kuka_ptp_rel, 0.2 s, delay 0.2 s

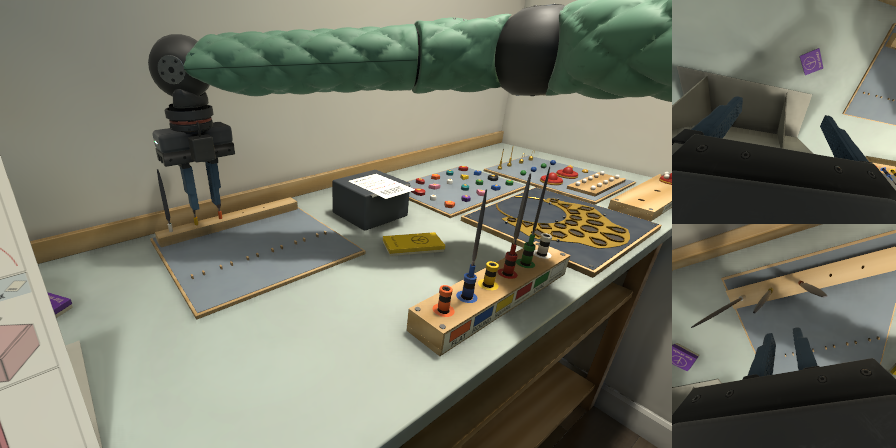R joints 85 19 -89 74 86 -89 55, 921 10 95, -1 0 -100, 0 -100 0, 26. L joints 91 53 -82 97 91 -98 44, 819 334 236, 0 0 -100, 0 -100 0, 110. Torso joints 620. Base. Camera 297 182 349, 73 -52 -45, -58 -81 -1

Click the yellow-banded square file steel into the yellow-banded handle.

R: PTP_REL {A1 -0.05, A2 -0.39, A3 0.07, A4 -0.93, A5 -0.06, A6 0.02, A7 -0.55}
